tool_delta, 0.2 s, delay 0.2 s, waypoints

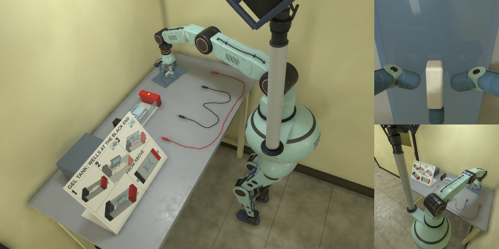R -203 1063 1400, 1 100 -1, -32 1 95, 36, tips 0 -28 133, 22 13 132, -22 13 132. Base. Camera 1078, -7 74 67, 100 9 0

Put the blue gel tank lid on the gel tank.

R500500502501499501489t500507499i496498500m504498500 B500500500
